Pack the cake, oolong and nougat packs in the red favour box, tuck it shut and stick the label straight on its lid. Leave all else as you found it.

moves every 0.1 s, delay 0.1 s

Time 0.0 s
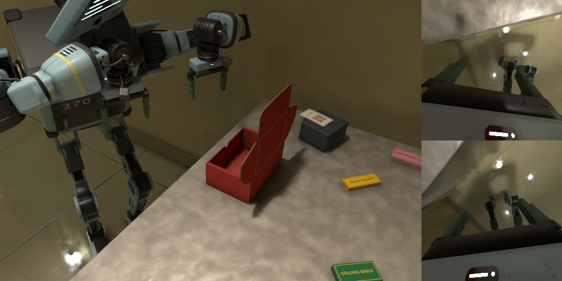C537 R441642460499600500414500449110e383598411 L502642505500600501414501448110e529609572

hold
L506496499499499499500
L516490498496498497500
L529481496493496495500
L541472494490494493500
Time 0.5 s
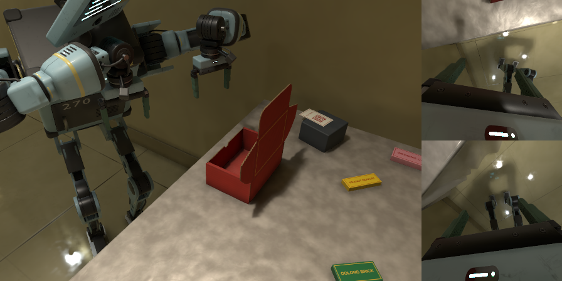C537 R441642460499600500414500449110e383598411 L509638504504600495416501445110e528610575

L549466492488493492500
L551463492488493491500
L551460492489493490500e502499497
L550459493489492490500e504498491
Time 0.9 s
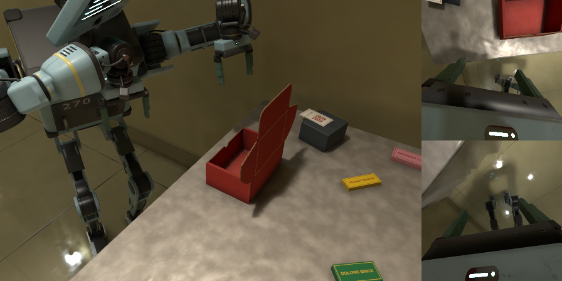C537 R441642460499600500414500449110e383598411 L528624501516597481422500438110e527610577

L550459493489492490500e503495490
L550457493489492490500e503491489
L548458493490492490500e503489487
L546459493491493490500e503488486
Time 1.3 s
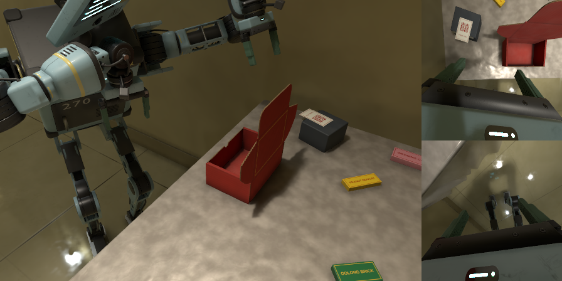C537 R441642460499600500414500449110e383598411 L549606498532590469430500429110e528608573

L538466494493494491500
L526476496495496494500
L514487497497498496500
L506495499
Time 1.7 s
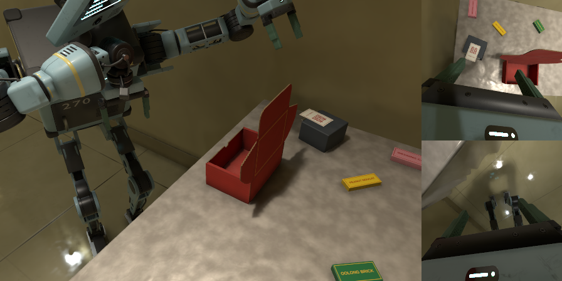C537 R441642460499600500414500449110e383598411 L564593496542583464435500424110e529604567

hold
hold
hold
B502502501
B506506502
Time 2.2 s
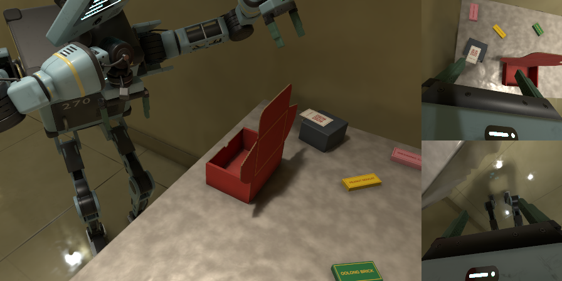C537 R441642460499600500414500449110e383598411 L564593496544582463436500424110e529604567

B512513504
L502501499 B518520506
B523525508
B527529509
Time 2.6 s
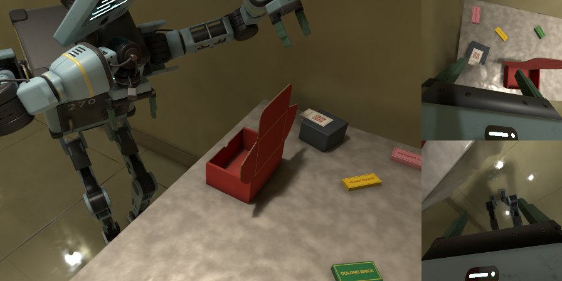C537 R449642459500600500415500448110e391598410 L571592496544582464436500423110e536603567

B530532510
B532534511
L501501500 B533534511
B532534511
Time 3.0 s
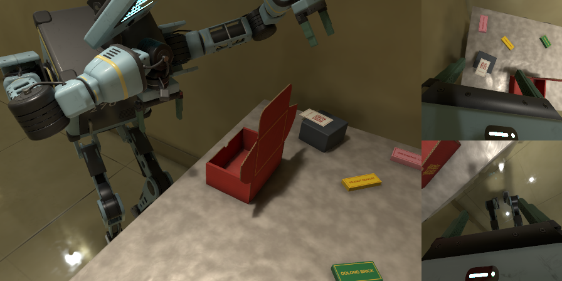C537 R472642457499600500417500445110e419598405 L594593498545582465439500421110e558603568

B529532510
B526528509
B522524508
B518519506
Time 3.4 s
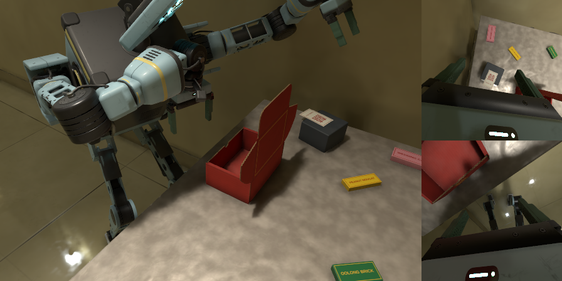C537 R491642456499600500418499443110e436598403 L611593501546582467441500419110e571603569

B512513504
B506506502
hold
hold
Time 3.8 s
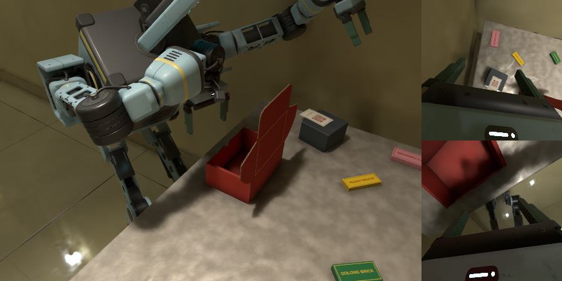C537 R500642456499600500419499441110e446598402 L620593502547582467442500418110e578603570

hold
hold
hold
hold
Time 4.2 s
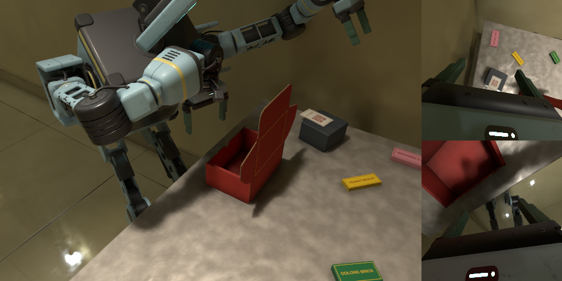C537 R500642456499600500419500441110e446598402 L619593502547582467442500418110e578603570

R499500499 L501501499
R495498492498500499500 L506506493
R490497483496500497500 L512514484501500501478
R484494471494500495500 L519524475502499501500
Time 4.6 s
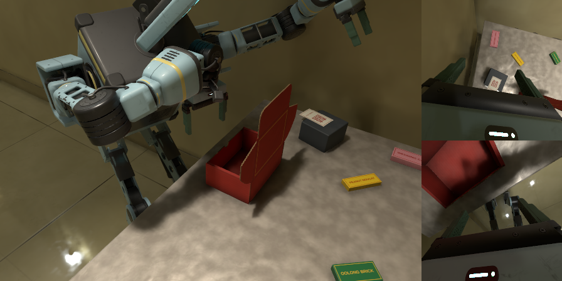C537 R499641454500600499419499441110e444597401 L620594501547582467442500418110e578604569

R478492461492500493500 L525533469501499500481
R474491455490500492500 L529540469501499500500
R473490454489500492500 L529545471
R475490456490500493500e452496485 L529548474500499500500e504509488
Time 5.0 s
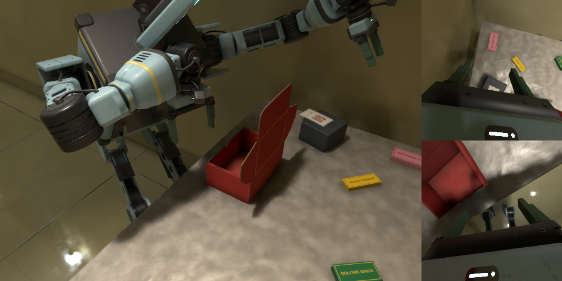C537 R489638439510599487419500441110e429596393 L630607488546583470443502418081e581606562

R478491461491500494500 L529550477500499500500e504508488
R483494470493500495500 L528551479
R489496481495500497500 L527552481499499500500
R495498491 L527553483
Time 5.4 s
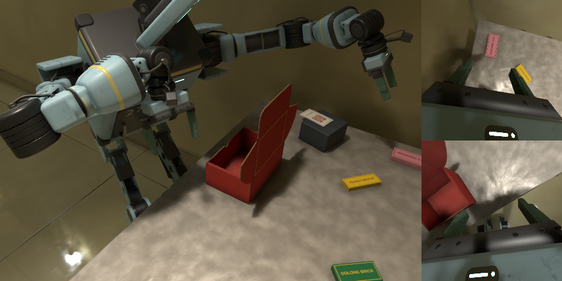C537 R480635422520595474419501441110e410596388 L643629478546584471444502417081e583610556

L527553483498499499500
L525551484
R500500500 L523548486498500498500e502513483
L518536490498500498500
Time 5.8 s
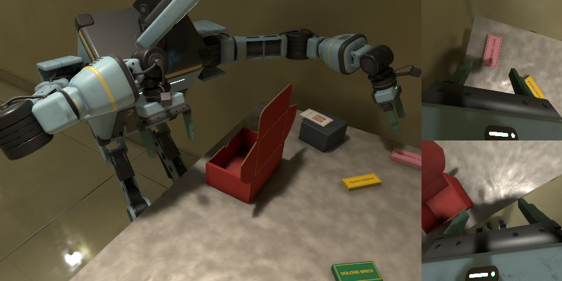C537 R478634420520594472419500441110e407596388 L655655470547583470445501416081e584618547

L512523494
L505511497
hold
hold
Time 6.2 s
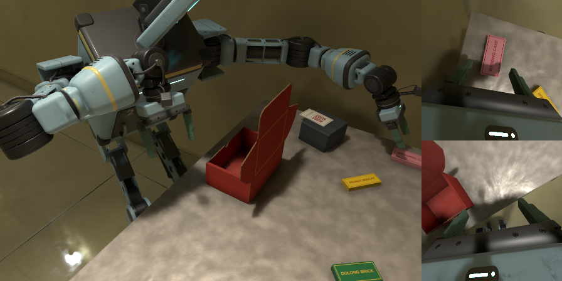C537 R478634420520594472419500441110e407596388 L659664467548582469445500416081e585620544

hold
L502509498
L504519496
L505526494
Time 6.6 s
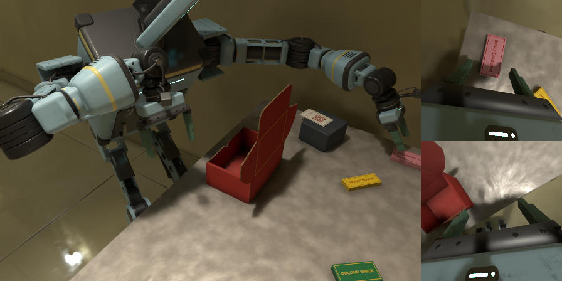C537 R478634420520594472419500441110e407596388 L660666467548582469445500416081e585621543

L506527495
L505523496
L503517498
L501509499
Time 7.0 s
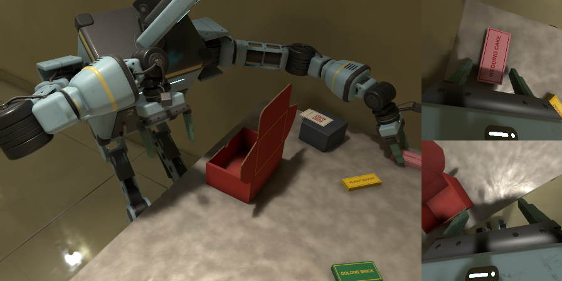C537 R478634420520594472419500441110e407596388 L662677465548582469445500416081e584625539

L501503500
hold
L500500500500500500462
hold
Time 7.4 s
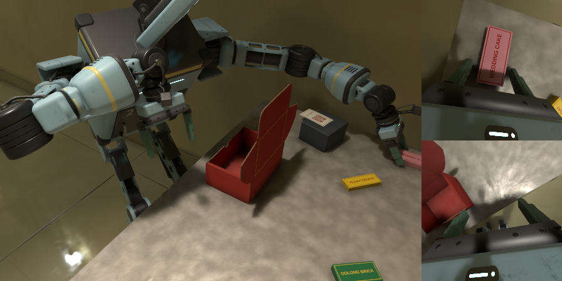C537 R478634420520594472419500441110e407596388 L662678465548582469445500416081e584627538

hold
hold
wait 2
L500498500
L499490501
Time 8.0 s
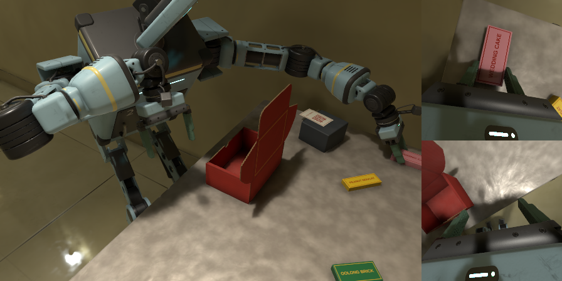C537 R478634420520594472419500441110e407596388 L662678465548582469445500416054e584627538

L498481501
L498478501
L498481501
L498489501
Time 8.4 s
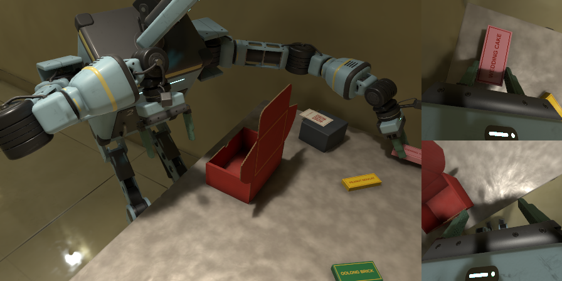C537 R478634420520594472419500441110e407596388 L662672465548582469445500416054e584624539

hold
L500499500
hold
L499498500e500495502
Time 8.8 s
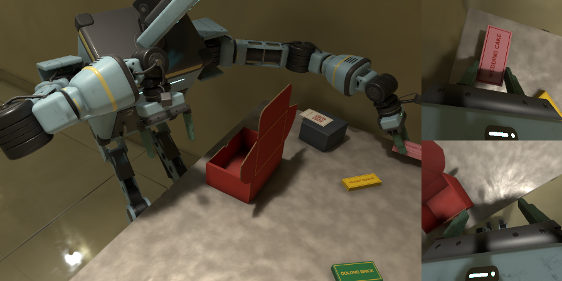C537 R478634420520594472419500441110e407596388 L661669465548582469445500416054e584623540

L491492502499500502500
L480483505499500505500
L467472509499501509500
L456463511499501512500
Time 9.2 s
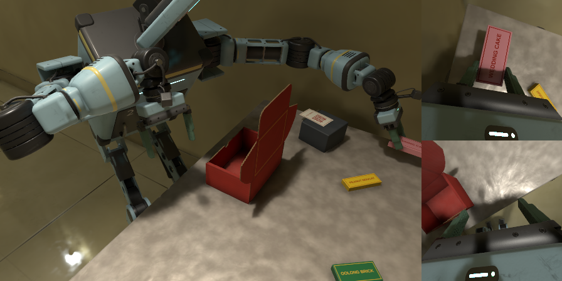C537 R478634420520594472419500441110e407596388 L655664467544584468445497416054e585621544

L450458512499501513500
L448458513500501513500
L447460514500502512500
L446461515501502511500
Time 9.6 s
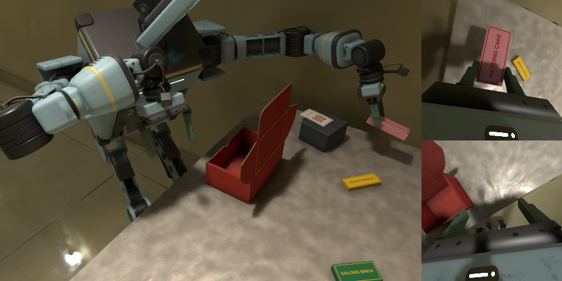C537 R478634420520594472419500441110e407596388 L634646472528590467446486417054e584616555

Re500500500 L445463516501501511500e495488517
L443464516501501510500
L442466517502502509500
L441469517503502508500
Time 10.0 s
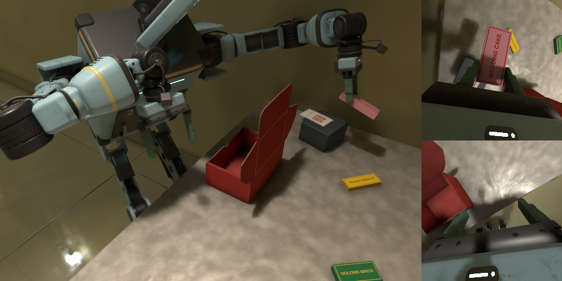C537 R478634420520594472419500441110e407596388 L610630479514593467447479418054e582611563

L440473515503502507500
L438476514503502506500
L436481513504502505500
L435486511504502504500e499488496
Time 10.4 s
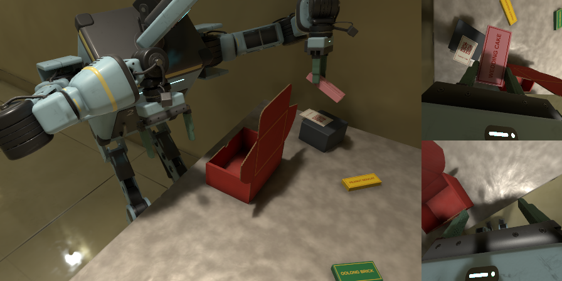C537 R478634420520594472419500441110e407596388 L584619486505596471447478418054e580609566

L434494505505501503500e501487491
L434502498506501503500
L438513488506502502500
L444521479506502501500
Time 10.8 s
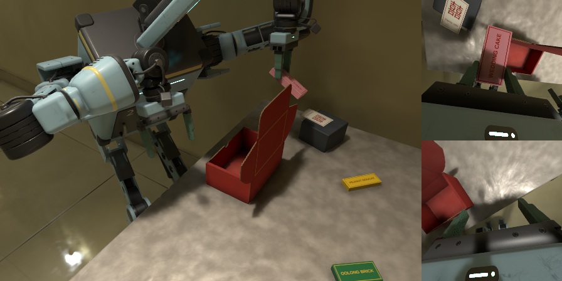C537 R478634420520594472419500441110e407596388 L556618487502598478446482417054e581604561

L453529469507501500500
L462533460507500499500e501490439
L472535454507500498500
L481536452507501497500
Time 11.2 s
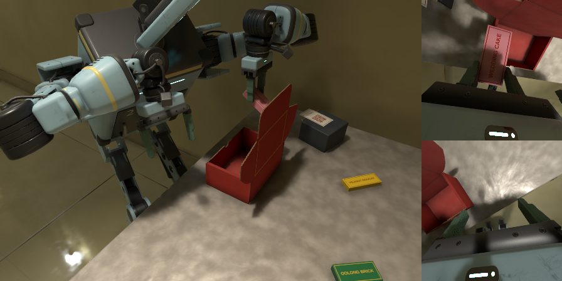C537 R478634420520594472419500441110e408596388 L537630472503599488445492417054e582599539

L490538459505501497500
L499538470503500498500
L503539483
L503540493e502518497
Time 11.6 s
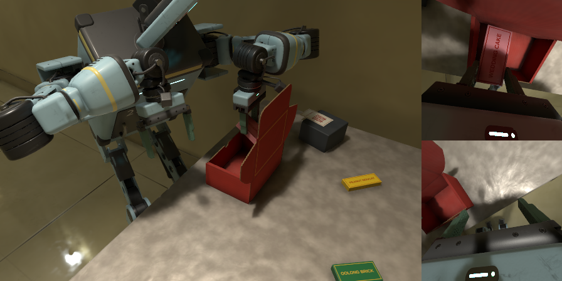C537 R478634420520594472419500441110e407596388 L533647457507600496444500417054e579602517

L502540498e503519501
L500539499e503519501
L498535501e501516499
L498529501
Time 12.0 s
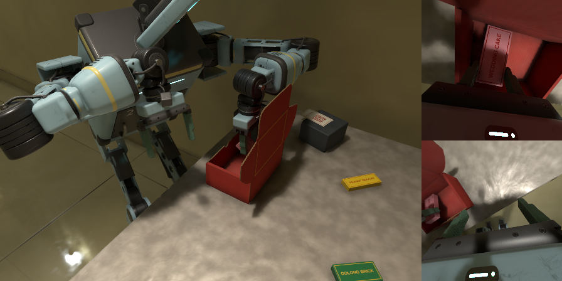C537 R478634420520594472419500441110e407596388 L534664456507600496444500417054e580611516

L498525501
L498524502
L498521501
L498519501501500501514
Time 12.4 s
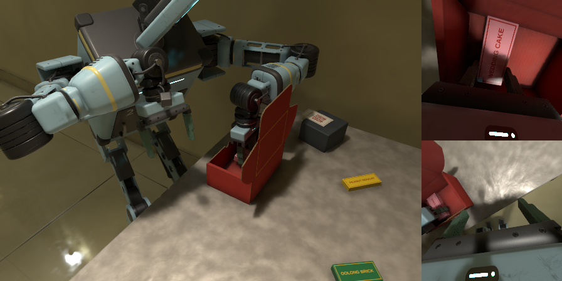C537 R478634420520594472419500441110e407596388 L533676457508600495444500417055e581618516

L499511501
L500503500500500501500
L500500500
hold
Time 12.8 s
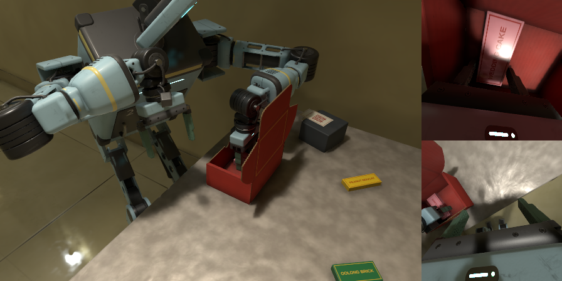C537 R478634420520594472419500441110e407596388 L532679457507600496444500417068e580619516

hold
L499489501
L498476501
L497462502e499478500
L498454504e499474502
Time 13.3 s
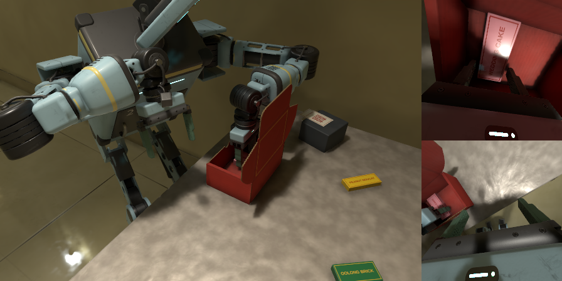C537 R478634420520594472419500441110e407596388 L532674457507600495445500417068e581617516

L507455513500497499500e501476513
L517463525501494499500e506482529
L529475536501492499500e508492546
L538485543501490499500e507499558
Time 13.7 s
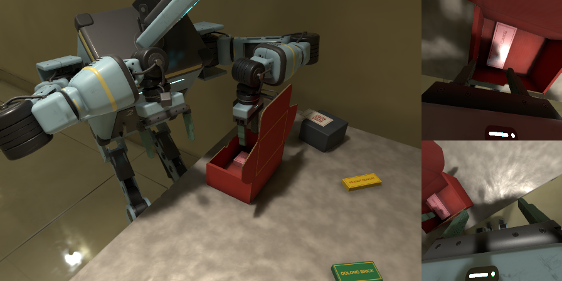C537 R478634420520594472419500441110e407596388 L535655463508600496448501415068e582607522

L544490544501489498500
L547491541501489497500
L551491535501489497500
L556491528501489496500
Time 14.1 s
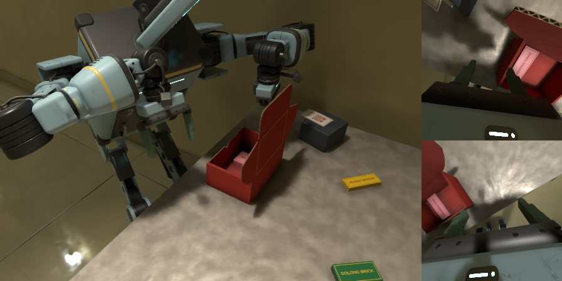C537 R478634420520594472419500441110e407596388 L553649482511599498462502407068e584608549

L560494518501489496500
L562496506501489496500
L560500490501488495500e501499493
L557504476500488494500e505497478
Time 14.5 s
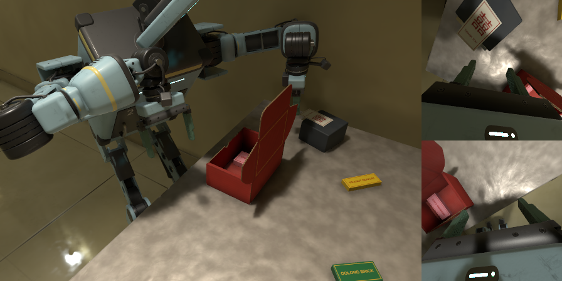C537 R478634420520594472419500441110e407596388 L579646490516599501478505403068e582611562

L551508463500489494500e507497463
L544512455500489494500e506497455
L537515449499489493500e504497447
L530516446499489493500
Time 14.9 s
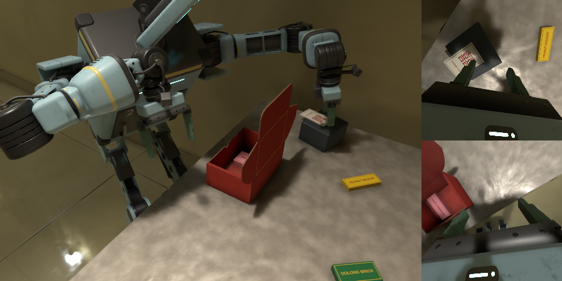C537 R478634420520594472419500441110e407596388 L601649476522597505496506400068e584610548

L525518444498489493500
L522520442498489493500
L518520444498490493500
L513519448498491493500e483504444
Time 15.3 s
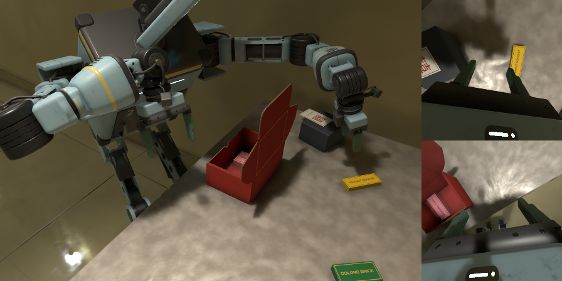C537 R478634420520594472419500441110e407596388 L613658450530595508516504401068e581612517

L509515460498493494500
L506509472498496495500
L503506486499498497500
hold
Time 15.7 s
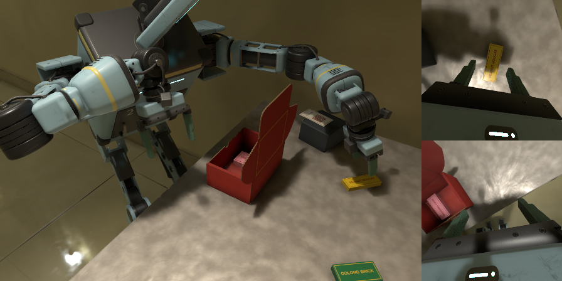C537 R478634420520594472419500441110e407596388 L616663436535593510524501403068e575613504

hold
L500500499
hold
L500502499
L502510501
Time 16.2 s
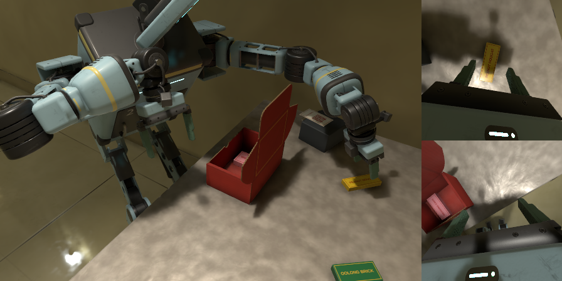C537 R478634420520594472419500441110e407596388 L616664434536593509525500403068e575614503

L503518503
L505525504
L505527503
L504523502
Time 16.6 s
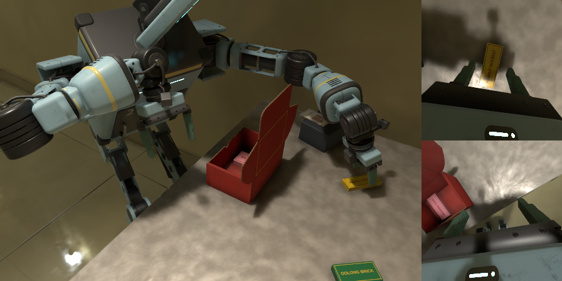C537 R478634420520594472419500441110e407596388 L618672435536593510525500403068e575617503

L502517501
L501509500
hold
hold
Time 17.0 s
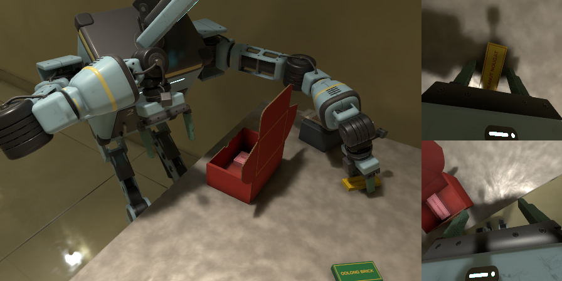C537 R478634420520594472419500441110e407596388 L619678436536593510525500403068e575621503

L500500500500500500460
hold
hold
hold
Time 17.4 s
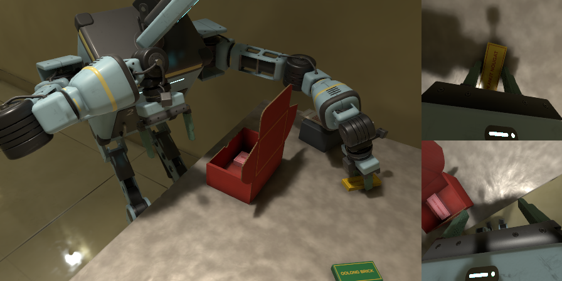C537 R478634420520594472419500441110e407596388 L619678436536593510525500403040e575621503

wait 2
L499498500
L499490500
L499481499
L498478500
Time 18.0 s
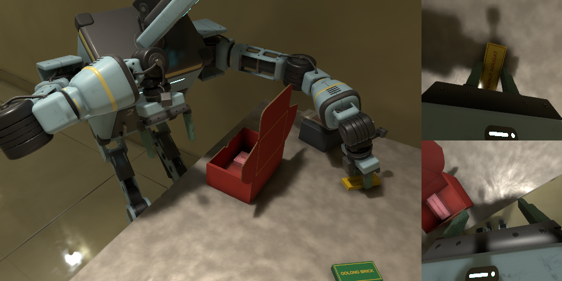C537 R478634420520594472419500441110e407596388 L619677436536593510525500403039e575620503

L498481500
L499489500e500491500
L500497500
hold
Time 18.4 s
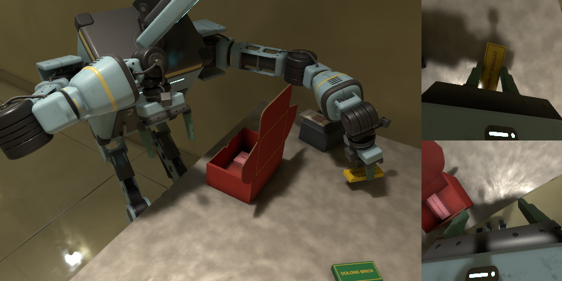C537 R478634420520594472419500441110e407596388 L618669436536593509525500403039e575616504

hold
L496491506498502501500
L491481514496505503500
L485469523493508505500
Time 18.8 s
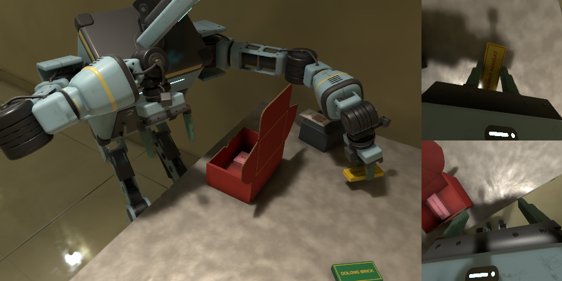C537 R478634420520594472419500441110e407596388 L617668436536593508524499403039e576616506

L480461529492510507500
L476457534492512507500
L473457535492512506500e507487555
L469459536493512505500
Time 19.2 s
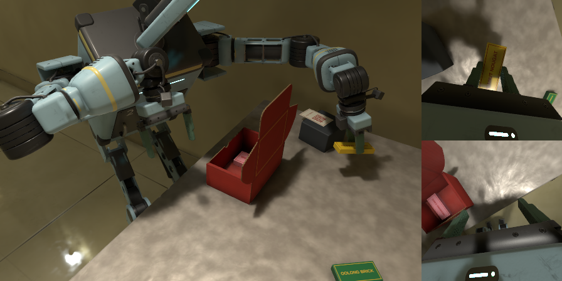C537 R478634420520594472419500441110e407596388 L610652448528596492510489401039e583611527

L466460536494512505500
L462464536495512504500
L459467535496512503500
L455471534498511501500
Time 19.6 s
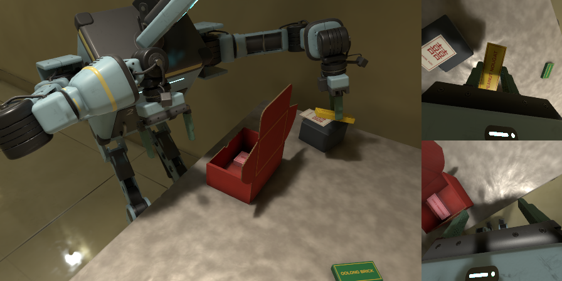C537 R478634420520594472419500441110e407596388 L593633466519595477491478403039e583607552

L450475532499511500500
L445484526500511500500e495493519
L441493520501511500500
L440505508502511499500
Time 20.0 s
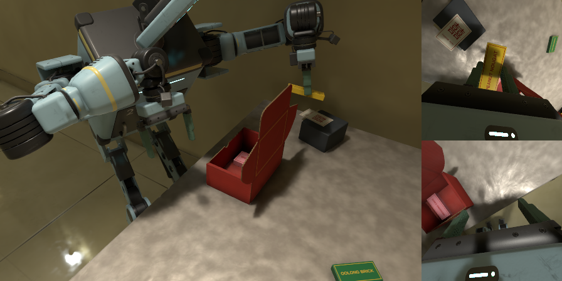C537 R478634420520594472419500441110e407596388 L574624477516595472477476406039e582606559

L441516496503512498500
L449527482505511497500
L459533470507510497500e504491446
L469537461508511496500
